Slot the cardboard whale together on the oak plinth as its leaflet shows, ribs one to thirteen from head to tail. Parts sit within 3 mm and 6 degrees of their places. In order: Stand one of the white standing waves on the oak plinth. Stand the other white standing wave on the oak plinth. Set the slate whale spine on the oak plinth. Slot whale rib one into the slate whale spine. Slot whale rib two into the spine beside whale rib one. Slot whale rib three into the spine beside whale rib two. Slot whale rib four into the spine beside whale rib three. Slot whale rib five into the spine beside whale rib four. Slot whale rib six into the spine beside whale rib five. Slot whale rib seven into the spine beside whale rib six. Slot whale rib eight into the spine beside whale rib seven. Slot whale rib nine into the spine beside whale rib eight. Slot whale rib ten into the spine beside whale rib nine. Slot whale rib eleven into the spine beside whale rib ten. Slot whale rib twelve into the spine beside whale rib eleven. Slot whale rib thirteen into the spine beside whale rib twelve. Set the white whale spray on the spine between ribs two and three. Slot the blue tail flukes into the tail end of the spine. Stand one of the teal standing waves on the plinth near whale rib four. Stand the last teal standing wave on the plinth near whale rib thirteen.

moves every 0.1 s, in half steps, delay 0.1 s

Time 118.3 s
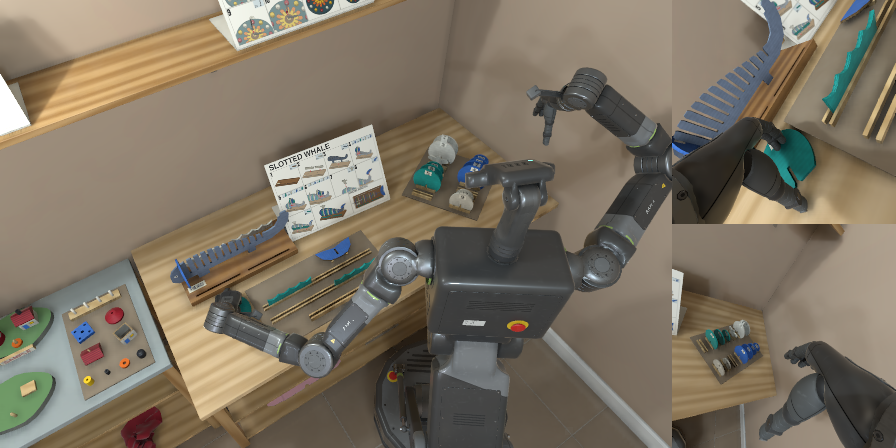C552 R629712489500600500508500600096t515488623i521606624m504606625r487607622l472604602e689708449 L405837417491600504500504400077t515508624i519412625m504419625r488385617l473420609e476790363

L527512449493532498500m500505500l500504500
L527512449493534498500i501507501m500505500
L529512448493534498500m500505500l500504500
L529512448493534498500m500505500l500504500
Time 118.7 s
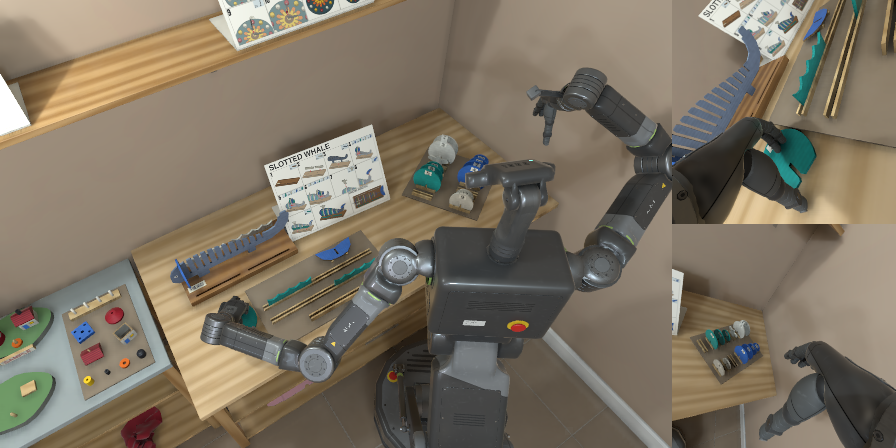C552 R629712489500600500508500600096t515488623i521606624m504606625r487607622l472604602e689708449 L409837408492600506478504403075t515508624i519412625m504425625r488385617l473424609e476787359

L529512446495534498500i502506500m500505500l500504500
L529512446493536498500m500504500l500504500
L527512449494536500500m500504500l500504500
L527512447494536500500i502506500m500504500l500505500
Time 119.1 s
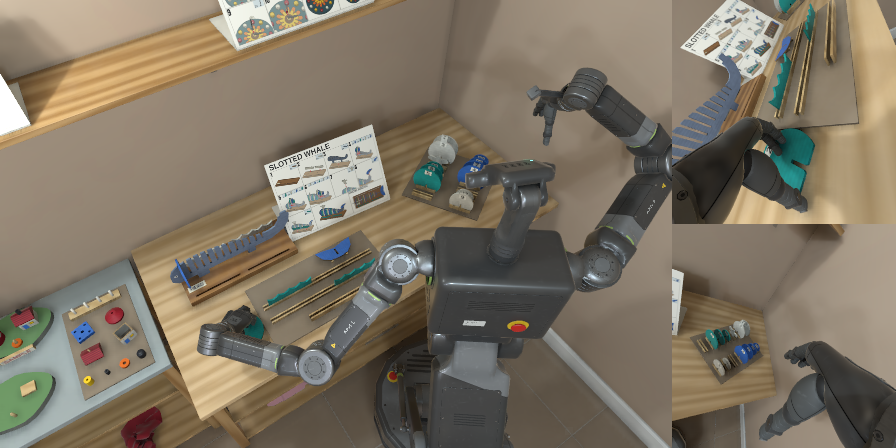C552 R629712489500600500508500600096t515488623i521606624m504606625r487607622l472604602e689709449 L414837399494600507456504410072t515508624i519413625m504429625r488385617l472429609e476784356

L528512444494534500500i502506501m500504501l500505500
L528512444494534500500i502507501m500504501l500506500
L527512447494536500500m500504500l500506500
L527512447494536500500m500505500l500506500
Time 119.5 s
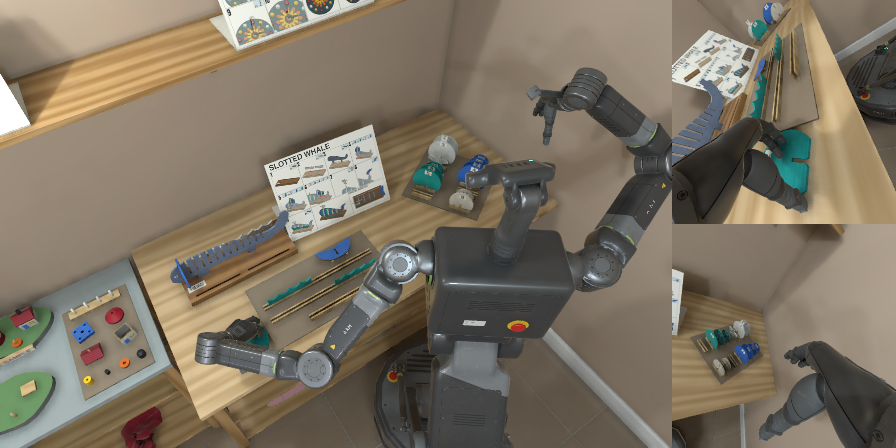C552 R629712489500600500508500600096t515488623i521606624m504606625r487607622l472604602e689709449 L418836390495599509440504420069t515508624i519415625m504434625r488385617l472435610e476782353

L526512449494534500500m500505500l500506500
L526512449494534500500m500505500l500506500
L526512449494532500500m500505500l500506500
L526512449494532502500m500505500l501505500
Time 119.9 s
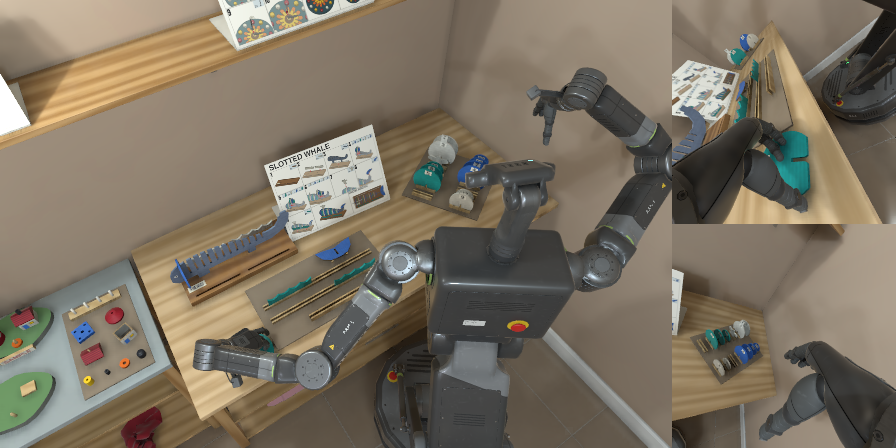C552 R629712490500600500508500600096t515488623i521606624m504606625r487607622l472604602e689709449 L423836381498600509422504438065t515508624i518416625m504440625r488385617l472444610e476778350

L524512452494532502500m500505500
L523512453494532502500i503505500m500505500
L521512453494530502500m500505500
L523512453494530502500i503505500m500504500
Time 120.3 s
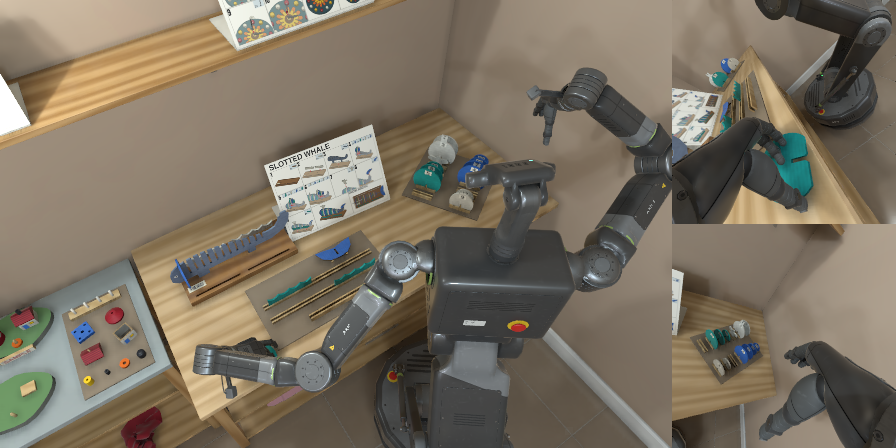C552 R629712490500600500508500600096t515488623i521606624m504606625r487607622l472604602e689708449 L427836373499600509411503455061t515508624i519418625m504447625r488385617l473447610e476775347

L522512457497528503500i502505501m500503501
L519512461497526503500i502505501
L513512472
L507514484496508501500i502504500
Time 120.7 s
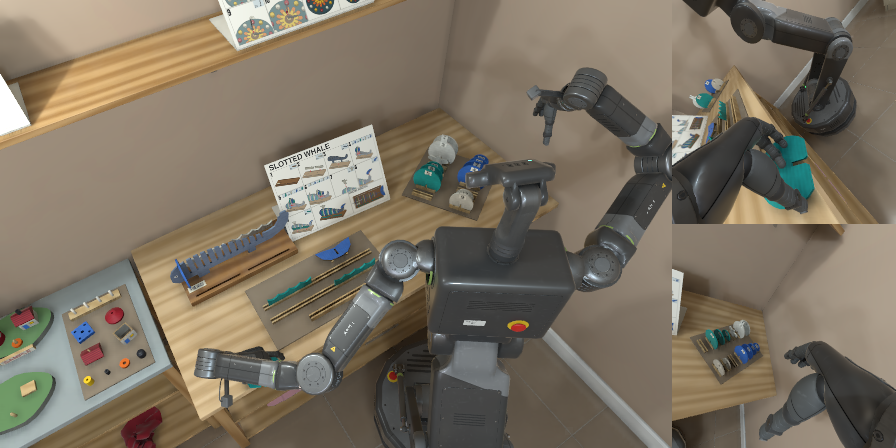C552 R629712490500600500508500600096t515488623i521606624m504606625r487607622l472604602e689708449 L431836366500600509405503470057t514510624i519423625m504452624r488385617l473447610e478773345

L502512493496502501500i502505500m500498501
L500512496
Lt501502499
L502508499t501482500i501486500m499460502r500522505l498472502
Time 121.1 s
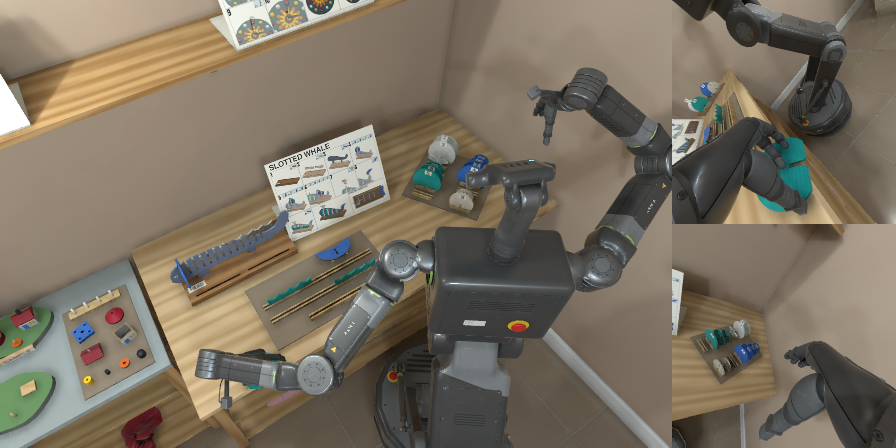C552 R629712489500600500508500600096t515488623i521606624m504606625r487607622l472604602e689709449 L431837366500600508404502471057t514511623i521425625m504452623r488385617l473447610e478773344

L501502502500500500500t502483500i500477499m501441497r500518505l499462499
L501498504t502489501i500471498m500440495r500510503l501459494
Lt501504501i500469494m503455491r500494500l501475491
Lt501516498i500476492m501483497r500487497l501482491
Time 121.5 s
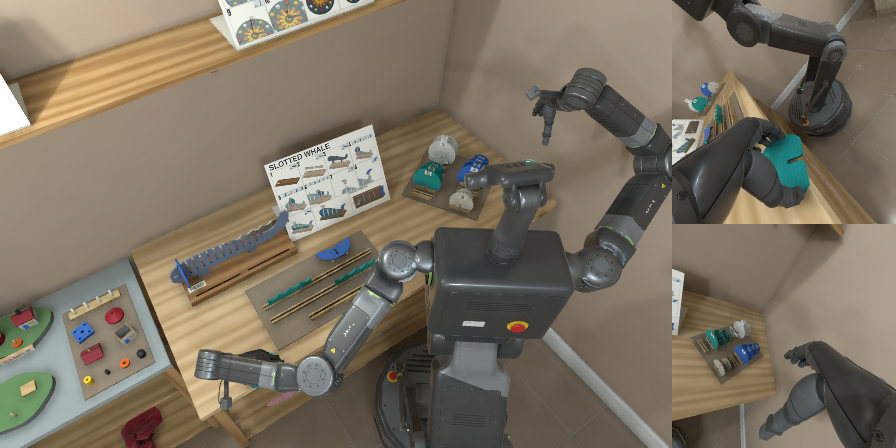C552 R628712489500600500508500600096t515488623i521606624m504606625r487607622l472604602e689709449 L431837366500600509404502471092t516498624i521394623m504389620r488399622l472404607e478773344

L503498503500500500500t500520495i500490496m500496501r500487496l500488493
L503498501t501519493i500501500m499504503
L501494502t500512495i500503501m499504502
L501484502t499504498i500500499l500496497
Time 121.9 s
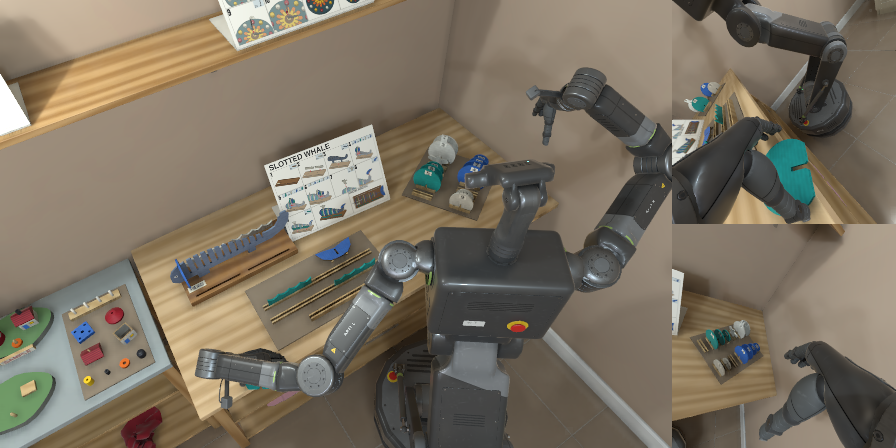C552 R628712489500600500508500600096t515488623i521606624m504606625r487607622l472604602e689709449 L431836366500600509404503471096t516520618i521389622m505386621r488387618l473396602e478773344

L503474501t499499501i500498499
L503464501
L503456501i500497498
L501454502i500497498
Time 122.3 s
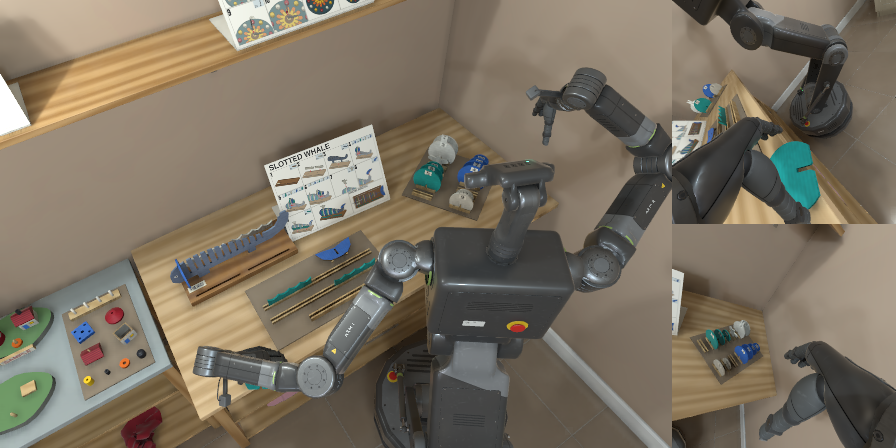C552 R628712489500600500508500600096t515488623i521606624m504606625r487607622l472604602e689709449 L431832366500600509404502471096t515519619i521390623m504386621r488387618l474395602e478771343

L503464501
L501476502
hold
Li501496497
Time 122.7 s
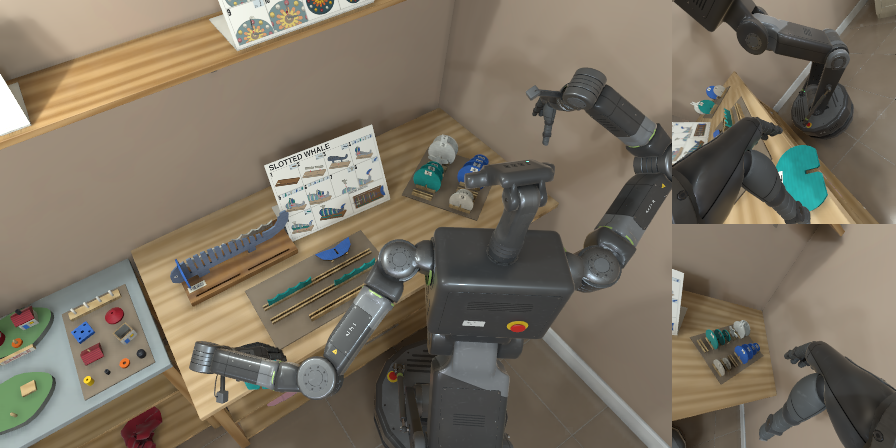C552 R628712489500600500508500600096t515488623i521606624m504606625r487607622l472604602e689709449 L431825366500600509404503471096t515519619i520391623m504386621r488387618l474395602e478769341

L503498501i501496497
hold
L503498501500496500500t500501499i500493496r500499499
L501498504500474500500i500491495m500499499r500498499l498492494
L502500506500450500500
L502502506500434500500t500501499
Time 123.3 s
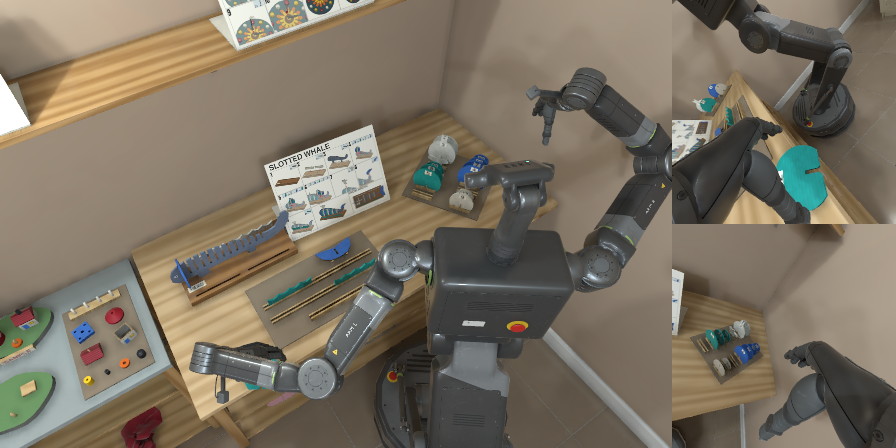C552 R628712489500600500508500600096t515488623i521606624m504606625r487607622l472604602e689709449 L431825366499600509408503461096t515520619i521388621m504386621r488385617l473393600e481770340

L502502506500430500500l499496497
L500500506498428501500
L500500506498430501500
L500500506501430502500
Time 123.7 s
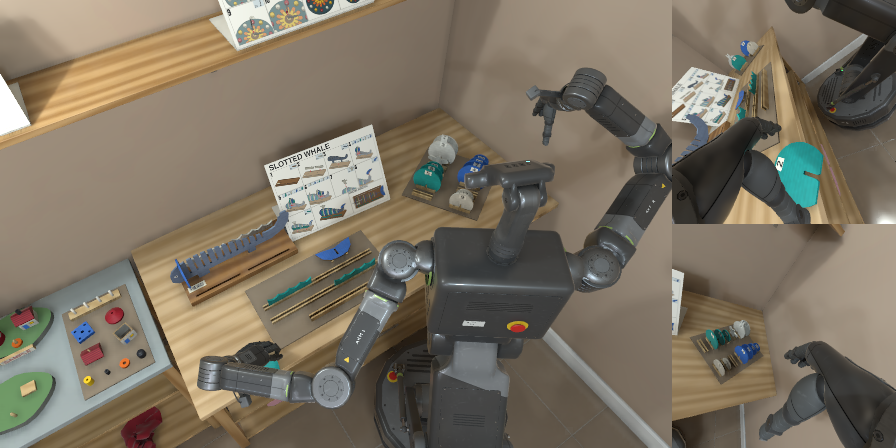C552 R628712489500600500508500600096t515488623i521606624m504606625r487607622l472604602e689709449 L430826367495600507436502423096t515520618i521386621m504385620r488385617l472389598e490776338

L500502506501430502500
L500500506500432500500
L501500508500432500500e560542505
L500500506500430500500e563548512
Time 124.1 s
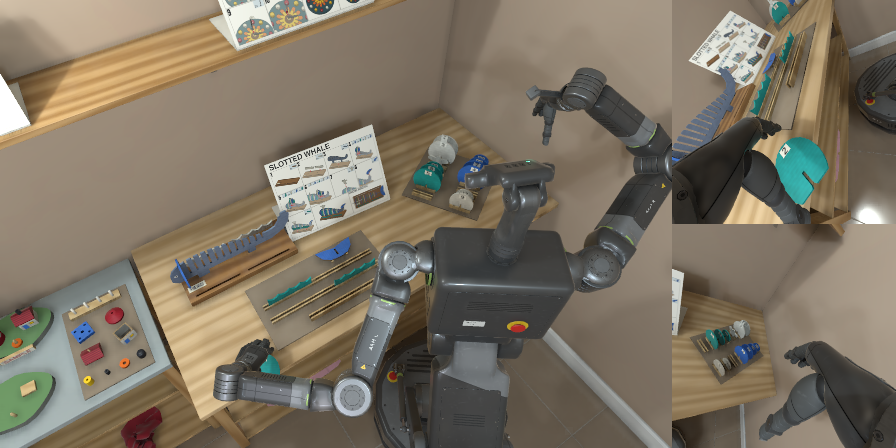C552 R628712489500600500508500600096t515488623i521606624m504606625r487607622l472604602e689709449 L430827368493600504473502404096t515521618i521386621m504385620r488385617l472389598e499780336

L500502506500430500500
L500502506500430500500
L500502506500432500500
L500502506500430500500
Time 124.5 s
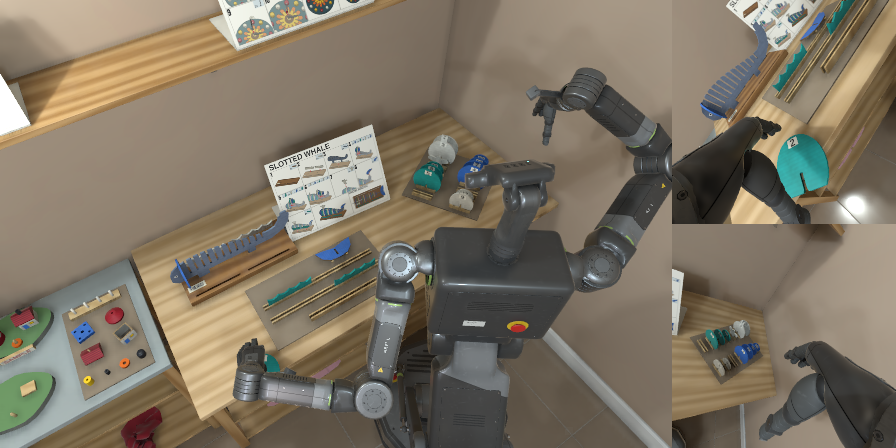C552 R628712489500600500508500600096t515488623i521606624m504606625r487607622l472604602e689709449 L430827368492600500520502402096t515521618i521386621m504385620r488385617l472389597e510788338

L500500506498432501500e551534526
L499500509500432500500e543556552
L497502510500432500500e532576582
L498504507500430500500e519584606
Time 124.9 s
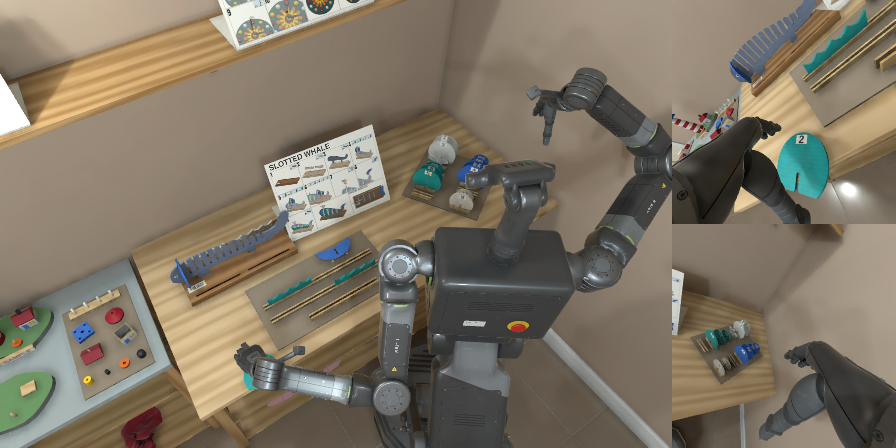C552 R629712489500600500508500600096t515488623i521606624m504606625r487607622l472604602e689709449 L429828369493600497568502426096t515521618i521386621m504385620r488385617l472389597e522800348

L498502507498430501500e509578623
L498502507499430498500e498568634
L498502507499430498500e493548616
L498502507499430498500
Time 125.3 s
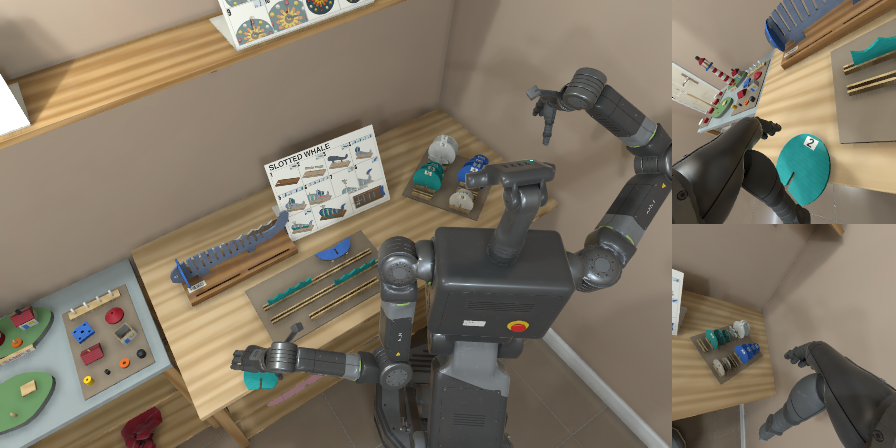C552 R629712490500600500508500600096t515488623i521606624m504606625r487607622l472604602e689708449 L429829370496600494594502466096t515521618i521386621m504385620r488385617l472389597e523813372

L498504505497436499500
L498516505497458499500e500514556
L500530504e505510545
L501526502e506506528
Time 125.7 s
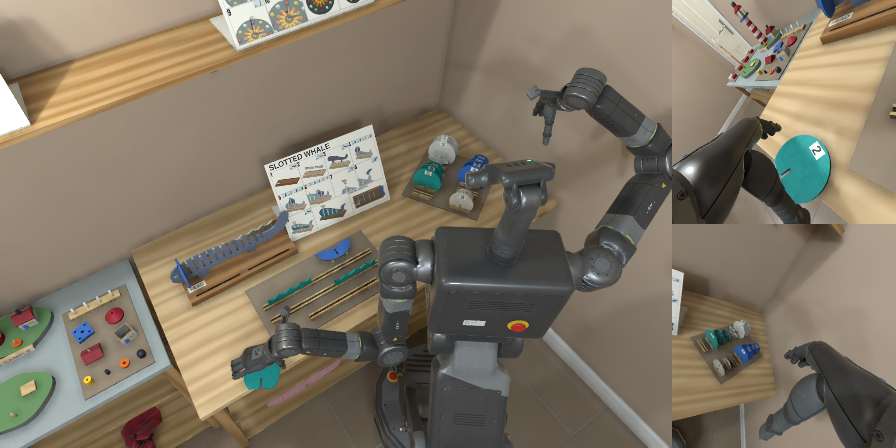C552 R629712489500600500508500600096t515488623i521606624m504606625r487607622l472604602e689708449 L429831371499600493600501502096t515521618i521386621m504385620r488385617l472389597e523816384

hold
L501500502
hold
hold
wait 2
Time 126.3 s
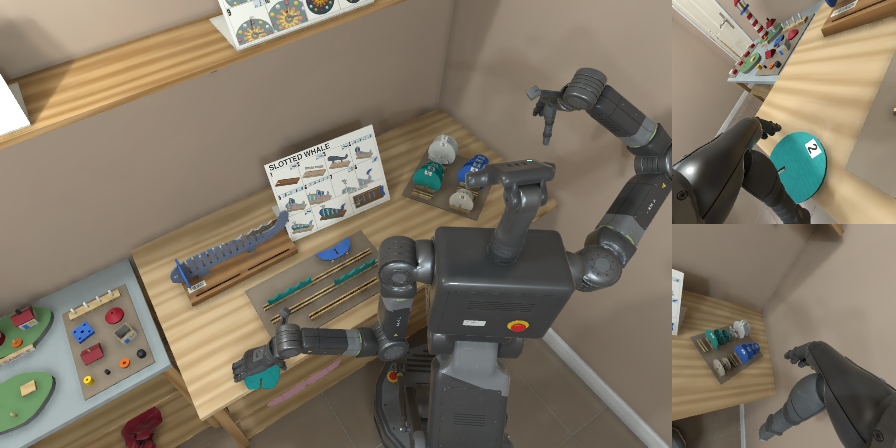C552 R629712489500600500508500600096t515488623i521606624m504606625r487607622l472604602e689708449 L429834371499600493600501502096t515521618i521386620m504385620r488385617l472389597e523817385

L499498503
hold
L499498503
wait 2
L499508503t500496503i500513505m500504503r500506503l500510506e500502511
L498518501503502501500e501504519
L498522501m500504503r500505503e500504523
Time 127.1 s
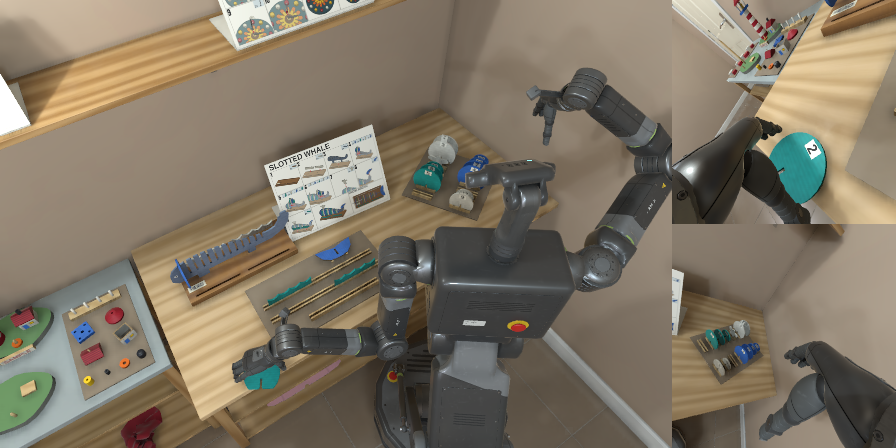C552 R629712489500600500508500600096t515488623i521606624m504606625r487607622l472604602e689708449 L428836371499600493600501502096t515518620i521398625m504388622r488389619l473398604e523817387

L500516500t500495503i500503500m500505503r500504502l500503502e500504522
L501510504t500495502i500500499m500505502r500504502l500505502e499502515
Lt500495502m500506501r500505501l500505502
Lt500495502i501499499m500505500r500504500l500502501
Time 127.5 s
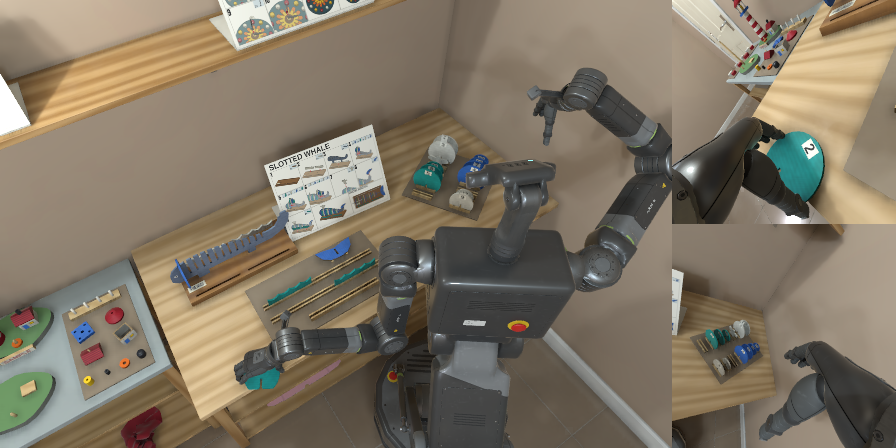C552 R629712489500600500508500600096t515488623i521606624m504606625r487607622l472604602e689708449 L428837371497600494600503501096t515513623i520401626m504394625r488394622l473405607e523817390

Lt500495502i501499499m500506500r500505500l500503501
Lt500498500m500506500r500505500l500508502
Lt500501500i501495499m500506501r500506500l500502501
Lm500506501r500505500l500504501
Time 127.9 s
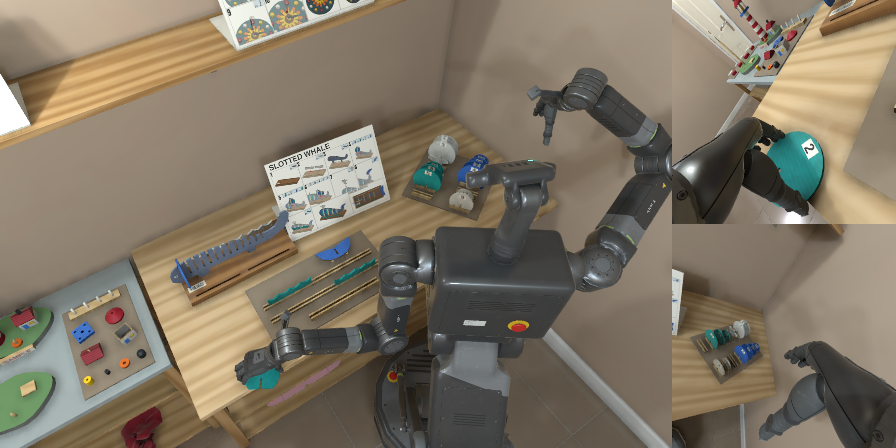C552 R629712489500600500508500600096t515488623i521606624m504606625r487607622l472604602e689708449 L428837371497600494600503501096t515512623i520401626m504400625r488401621l473411609e523817390

Lt500492502i501496499m500502500l500492498
Lt500490503i501498500
hold
hold
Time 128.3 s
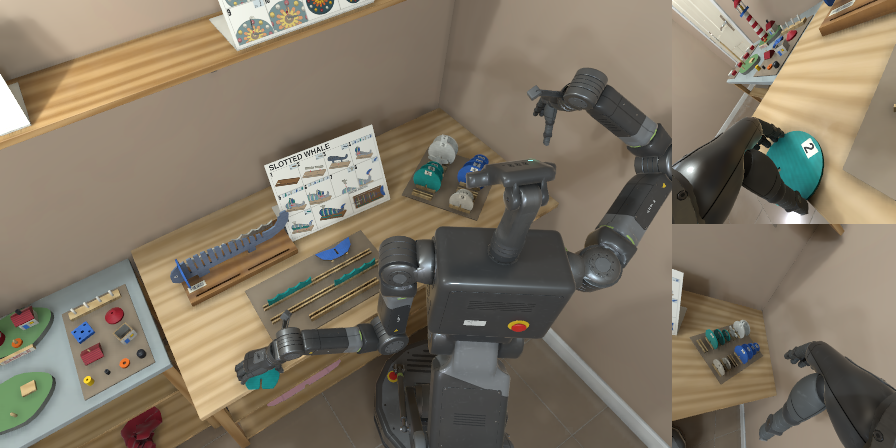C552 R629712489500600500508500600096t515488623i521606624m504606625r487607622l472604602e689708449 L428837371497600494600503501096t515510624i520399626m504399625r488404621l473404606e523817390

hold
hold
L501500502t500497501m500502500
L501494502500500500500t500501500i500501500m500500501
L499492503i500499500m500499500r500499500l500499500
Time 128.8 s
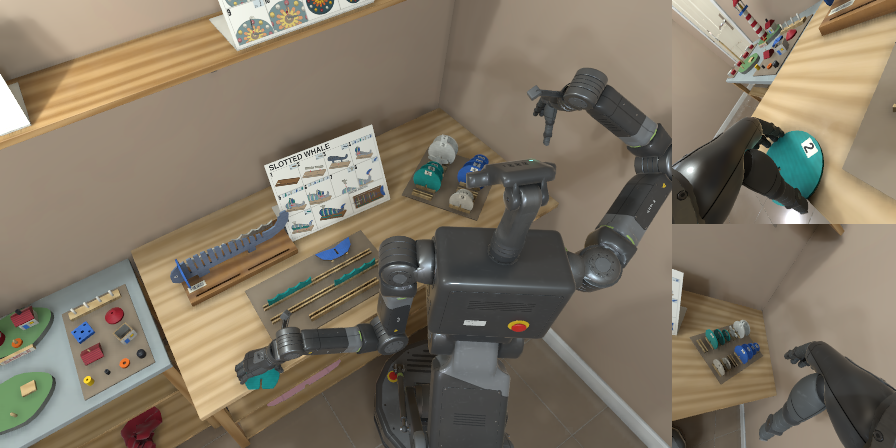C552 R629712489500600500508500600096t515488623i521606624m504606625r487607622l472604602e689708449 L428837371498600494600502501096t515509624i521398625m504399625r488404621l473403606e523817390

L500494500t500502499i500498499m500498500r500498500
L500494496498506501500t500504499i500496499m500494500r500493500l500497499
L498496490499510503500t500509496i500491496m500490497r500485497l500492495
L498504490t500509495i500488494m500489495r500484495l500491494
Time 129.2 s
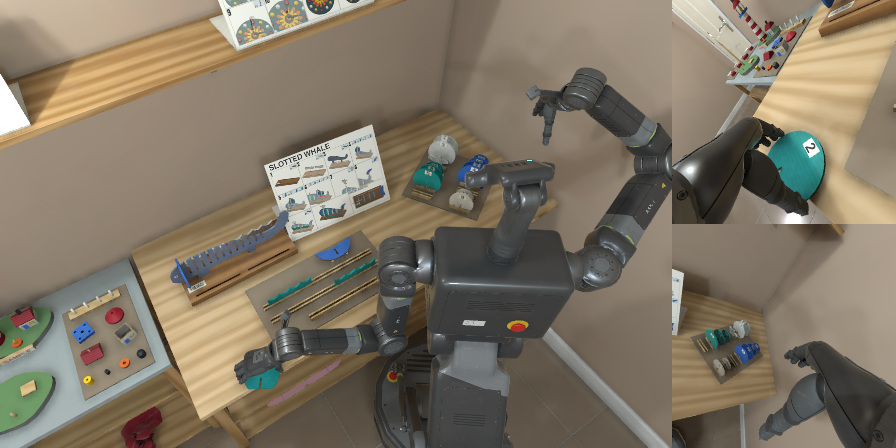C552 R629712489500600500508500600096t515488623i521606624m504606625r487607622l472604602e689708449 L428836370497600493600503498096t515514622i521395625m504393625r488396621l473400605e523817388

L500512496500504500500i500491495m500493496r500489496l499487491
L501514502i501494496e502502512
L501512504i501495497e499502520
Li501496497l499496497e498502518
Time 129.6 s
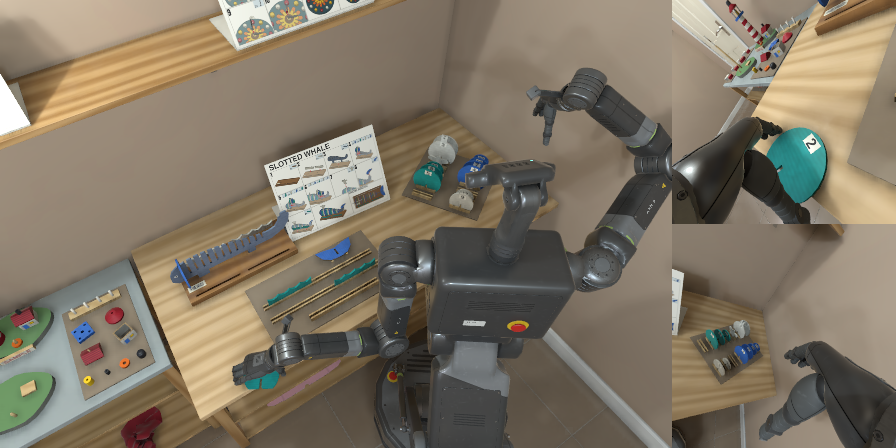C552 R629712489500600500508500600096t515488623i521606624m504606625r487607622l472604602e689708449 L428839369497600494600503496096t515520618i521390622m504386621r488385617l472391599e523817389

Li500496497l499497497
Li500496497
Li500496497
Li500496497
Lt500496503i500509503m500504503r500505503l500509506
hold
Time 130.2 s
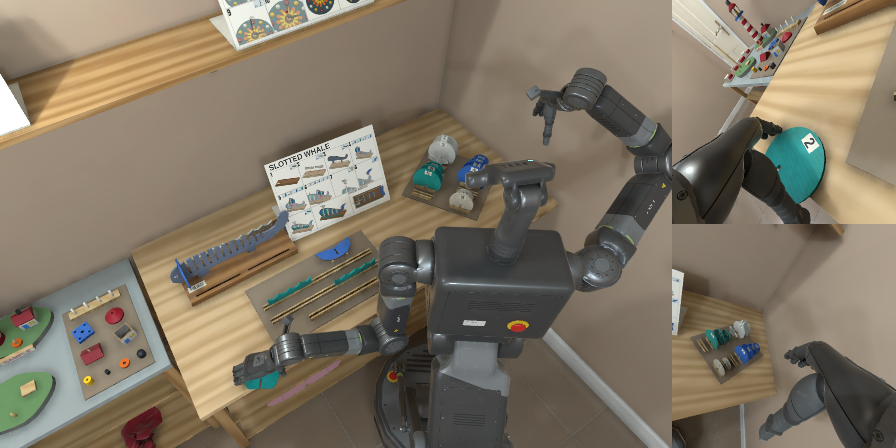C552 R629712489500600500508500600096t515488623i521606624m504606625r487607622l472604602e689708449 L428839369497600493600503496096t515520618i521390622m504386621r488385617l472390598e523817390

Lt500495503m500505503r500506503l500507504
Lt500499500i501499500m500506502r500506502l500504502
Lm500505502l500504502
L501502502m500505501r500504501l500505502
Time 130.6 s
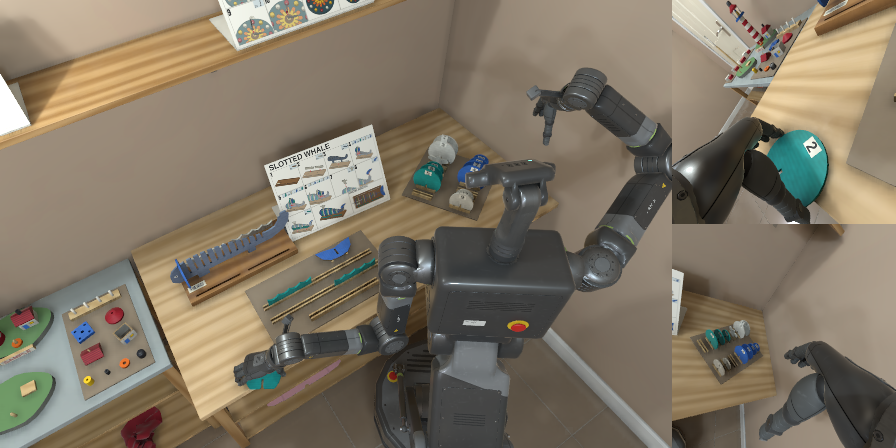C552 R629712489500600500508500600096t515488623i521606624m504606625r487607622l472604602e689708449 L428838369496600493600503496096t515519620i521398625m504392624r488392621l473402605e523817390

Lr500506500l500505502
Lr500506500l500505502
Lr500505500l499506501
Lr500506500
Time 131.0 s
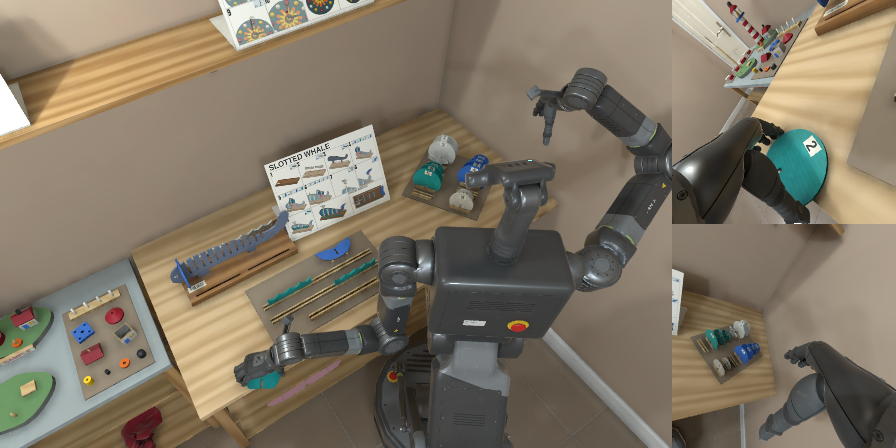C552 R629712489500600500508500600096t515488623i521606624m504606625r487607622l472604602e689708449 L428838369496600493600504496096t515518620i521396625m504393624r488400621l473410609e523817390

Lr500506500l500504500
Lr500506500l500504500
Lr500506500l500504500
Lt500497501i500502500m500499500r500493500l499484495
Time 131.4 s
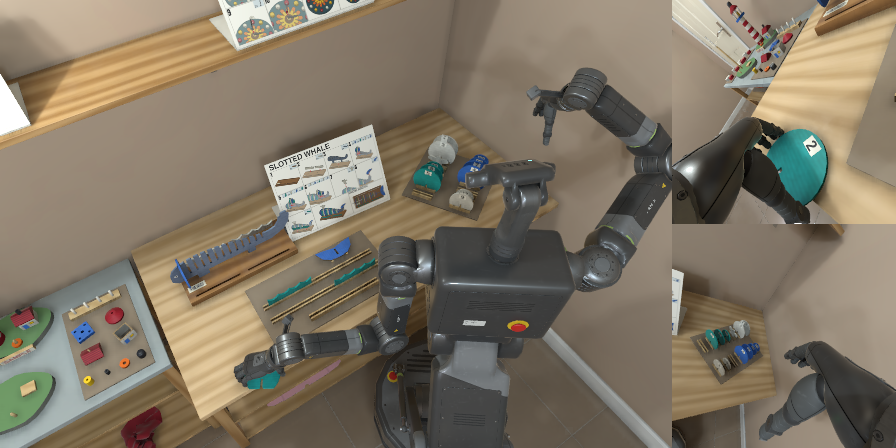C552 R629712489500600500508500600096t515488623i521606624m504606625r487607622l472604602e689708449 L428838369496600493600504496096t515518620i521396625m504393625r488407621l473418609e523817390

hold
Lt500496501r500493500
Lt500497501i500502501m500501501
Li500503502
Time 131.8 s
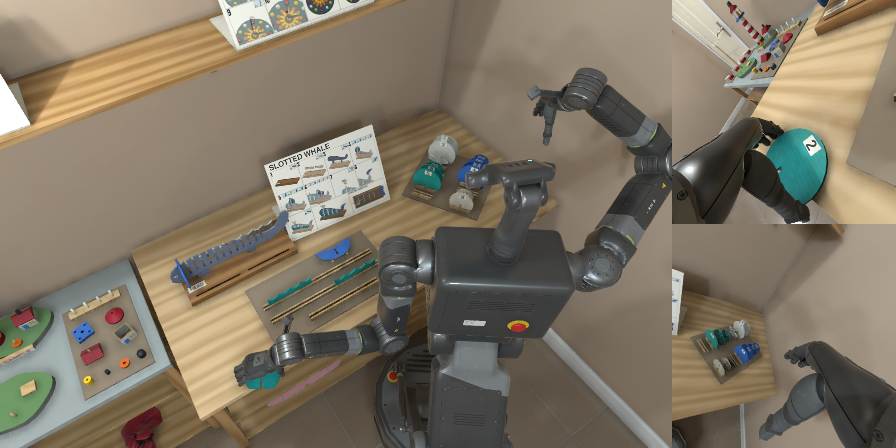C552 R629712489500600500508500600096t515488623i521606624m504606625r487607622l472604602e689708449 L428839369496600493600504496096t515516620i521395624m504393624r488400621l472400605e523817390

hold
hold
hold
L500502500499508498500
L497502499499518498500
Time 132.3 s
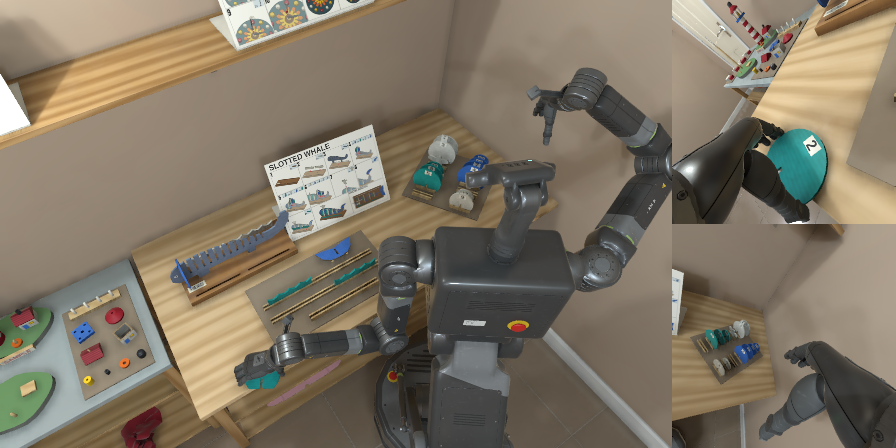C552 R629712489500600500508500600096t515488623i521606624m504606625r487607622l472604602e689708449 L428838369496600493600504496096t515516620i521396625m504393625r488400621l472400605e523817390

L497502499499526498500
L496502500501528497500
L496502501501528497500
L496502501501528497500
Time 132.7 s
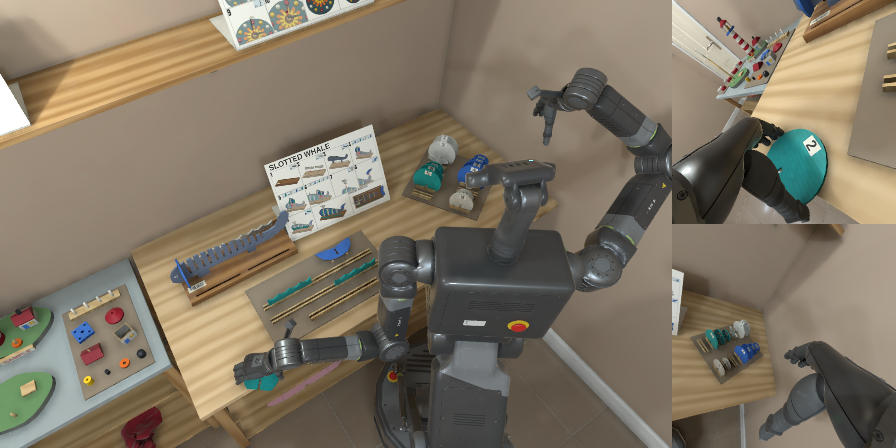C552 R629712489500600500508500600096t515488623i521606624m504606625r487607622l472604602e689708449 L427838369495600494598504482096t515517620i521397625m504394625r488400621l472400605e523816384

L496502501499528498500
L496502500499530498500
L496502500500532500500
L496502500502532499500
